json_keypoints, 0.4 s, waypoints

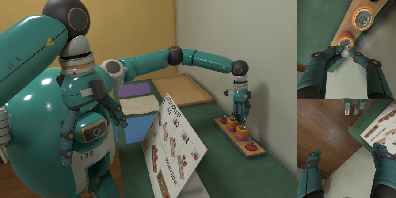R 347 -133 412, 0 1 -100, 0 100 1, 126, tips 0 -75 146, 12 74 147, -12 74 147. L 506 553 130, 18 -5 -98, 26 97 0, 12, tips 0 14 145, 12 -13 145, -12 -16 147. Base. Camera 663 -354 667, -55 72 -43, 82 57 -9
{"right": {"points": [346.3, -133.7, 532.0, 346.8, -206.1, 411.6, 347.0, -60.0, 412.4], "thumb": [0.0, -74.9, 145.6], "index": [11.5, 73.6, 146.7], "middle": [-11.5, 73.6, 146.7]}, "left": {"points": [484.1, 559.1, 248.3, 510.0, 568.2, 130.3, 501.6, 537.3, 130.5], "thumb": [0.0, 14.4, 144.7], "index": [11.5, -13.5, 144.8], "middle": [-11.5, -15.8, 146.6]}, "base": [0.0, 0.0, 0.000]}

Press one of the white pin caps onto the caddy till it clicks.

{"right": {"points": [346.3, -133.8, 531.8, 346.7, -206.2, 411.5, 346.9, -60.1, 412.2]}, "left": {"points": [485.1, 560.1, 237.4, 509.3, 563.3, 119.5, 504.1, 544.0, 119.6], "thumb": [0.0, 4.8, 140.4], "index": [11.5, -9.5, 143.4], "middle": [-11.5, -2.2, 141.7]}, "base": [0.1, 0.0, 0.000]}
